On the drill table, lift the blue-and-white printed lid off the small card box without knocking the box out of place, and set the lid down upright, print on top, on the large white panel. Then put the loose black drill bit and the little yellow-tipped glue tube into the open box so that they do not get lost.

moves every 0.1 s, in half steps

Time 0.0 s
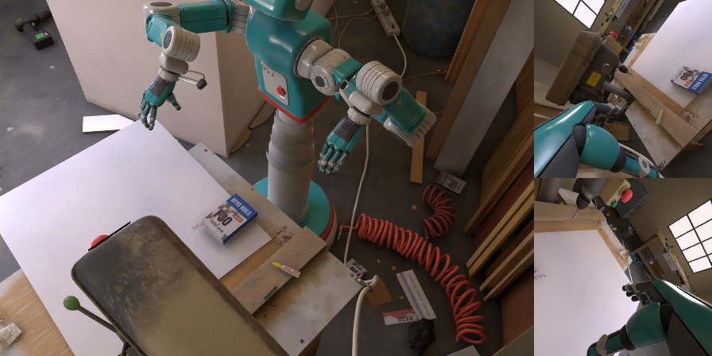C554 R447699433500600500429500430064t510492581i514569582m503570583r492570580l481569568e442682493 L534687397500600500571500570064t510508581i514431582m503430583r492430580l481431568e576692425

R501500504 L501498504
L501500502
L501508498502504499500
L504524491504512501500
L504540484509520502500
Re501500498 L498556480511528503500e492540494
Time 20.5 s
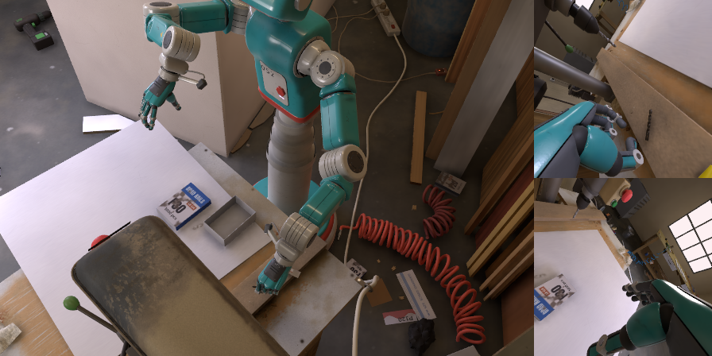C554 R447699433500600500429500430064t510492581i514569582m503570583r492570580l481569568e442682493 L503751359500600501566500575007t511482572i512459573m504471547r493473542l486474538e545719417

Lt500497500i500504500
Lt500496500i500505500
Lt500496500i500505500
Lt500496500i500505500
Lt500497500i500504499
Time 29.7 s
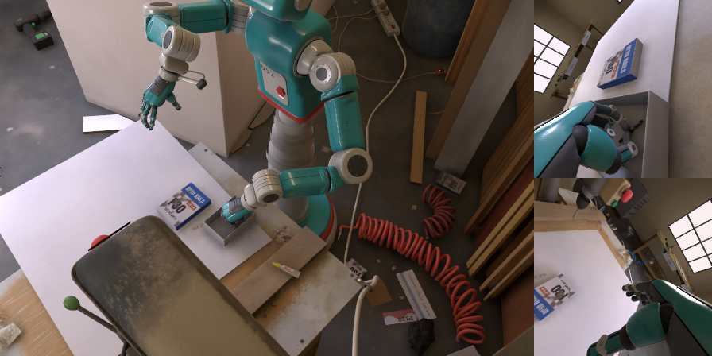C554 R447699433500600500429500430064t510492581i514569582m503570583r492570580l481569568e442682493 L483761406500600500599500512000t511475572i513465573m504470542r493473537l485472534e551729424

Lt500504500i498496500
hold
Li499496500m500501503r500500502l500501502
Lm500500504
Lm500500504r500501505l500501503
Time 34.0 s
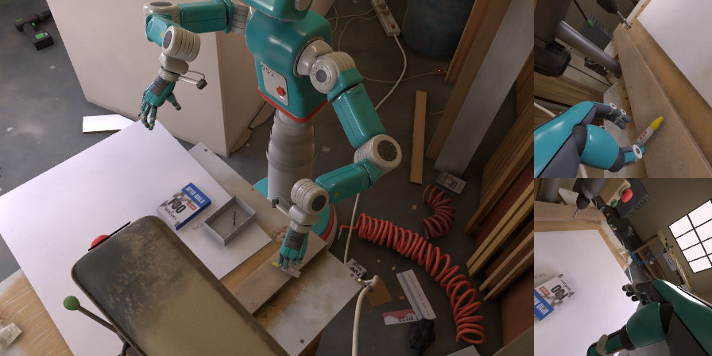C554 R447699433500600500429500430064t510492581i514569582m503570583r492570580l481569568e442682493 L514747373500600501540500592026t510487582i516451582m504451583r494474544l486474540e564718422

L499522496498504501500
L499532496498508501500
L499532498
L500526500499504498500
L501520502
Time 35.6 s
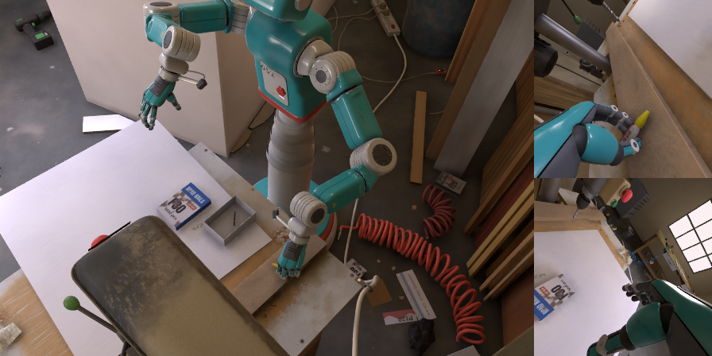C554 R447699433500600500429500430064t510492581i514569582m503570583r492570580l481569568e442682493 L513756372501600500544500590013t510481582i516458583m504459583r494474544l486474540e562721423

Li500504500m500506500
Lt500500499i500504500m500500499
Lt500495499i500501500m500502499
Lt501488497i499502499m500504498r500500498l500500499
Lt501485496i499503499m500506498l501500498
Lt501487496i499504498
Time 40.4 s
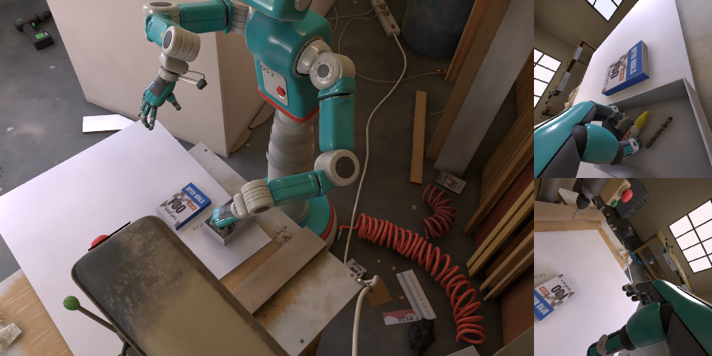C554 R447699433500600500429500430064t510492581i514569582m503570583r492570580l481569568e442682493 L478758401500600500600500495013t510481583i515458583m504459583r494474538l486474534e543727422

Lt500503500i500496500m500496500
hold
Li500499500m500497500r500500501l500500501
Lm500499500r500499503l500499503
L501496502r500500503l501500503
L501488502
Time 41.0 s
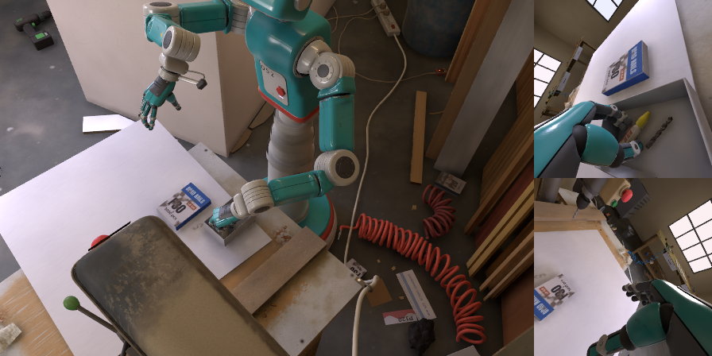C554 R447699433500600500429500430064t510492581i514569582m503570583r492570580l481569568e442682493 L478758400500600500600500495019t510483582i515455583m504455583r494473541l486474537e543727421

L501476504r500500501l500500501
L501464504r500500501l500500501
L501456502r500500501l500500501
L501458502r500500501l500500501
L501466504r500500501l500500501
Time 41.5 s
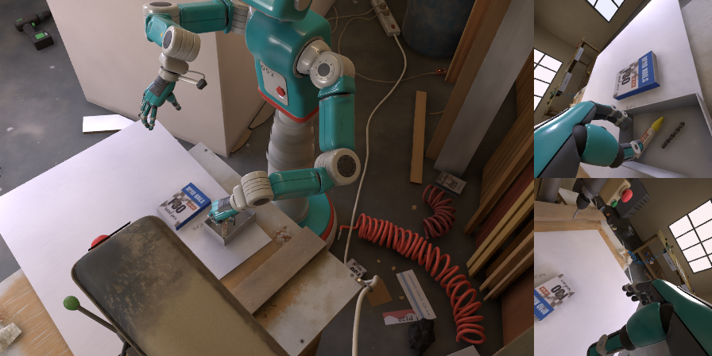C554 R447699433500600500429500430064t510492581i514569582m503570583r492570580l481569568e442682493 L478749400500600500600500495018t510483582i515455583m504455583r494474542l486474538e542724420

L501480504r500500501
hold
hold
L501498504
L501494504t500505499i500494500m500495499
L502472499t500517499i500483500m500483499
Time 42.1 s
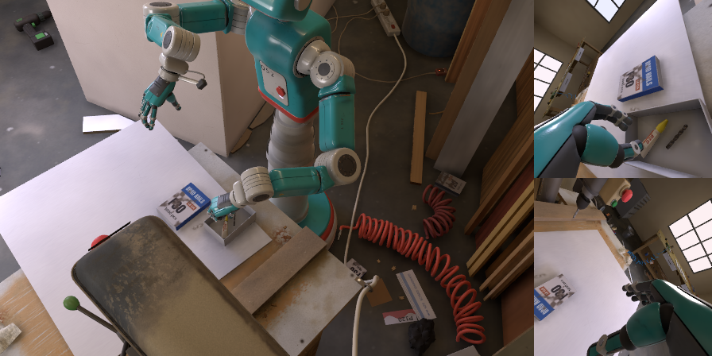C554 R447699433500600500429500430064t510492581i514569582m503570583r492570580l481569568e442682493 L478747401500600500600500495020t510484582i516454583m504454583r494474543l486474539e542724419

L505446494t500524499i500478500m500476500
L510426478
L518420461i500490499
L522432448
L524448441
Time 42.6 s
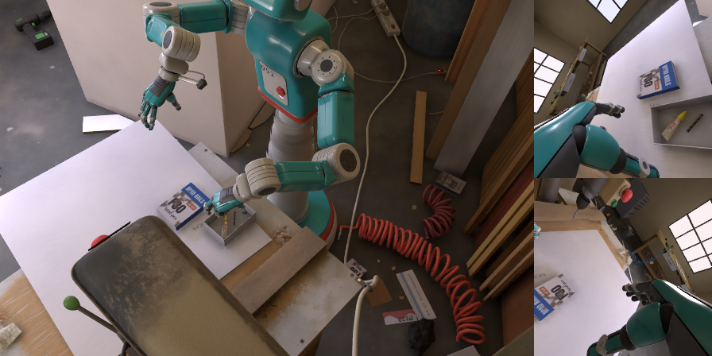C554 R447699433500600500429500430064t510492581i514569582m503570583r492570580l481569568e442682493 L481730392500600500600500495064t510508581i516431582m504430583r494474543l486474539e540715415

L522466448
L517478459
L511488480
L505494496
hold
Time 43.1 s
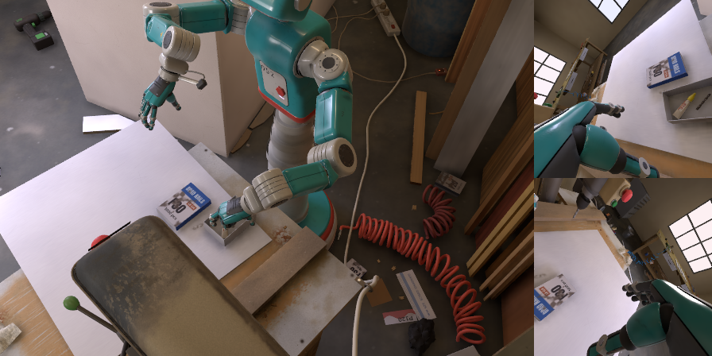C554 R447699433500600500429500430064t510492581i514569582m503570583r492570580l481569568e442682493 L485724383500600500600500495064t510508581i516431582m504430583r494474543l486474539e537709413

hold
hold
hold
hold
hold
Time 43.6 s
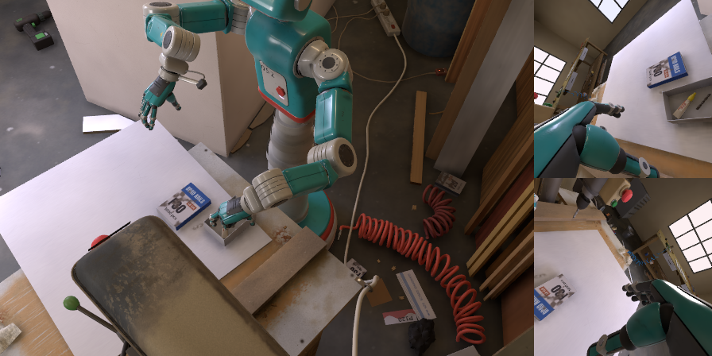C554 R447699433500600500429500430064t510492581i514569582m503570583r492570580l481569568e442682493 L485724383500600500600500495064t510508581i516431582m504430583r494474543l486474539e537709413

hold
hold
hold
hold
hold
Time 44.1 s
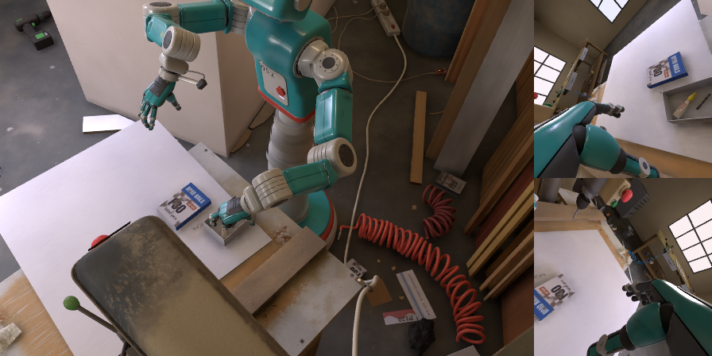C554 R447699433500600500429500430064t510492581i514569582m503570583r492570580l481569568e442682493 L485724383500600500600500495064t510508581i516431582m504430583r494474543l486474539e537709413

done
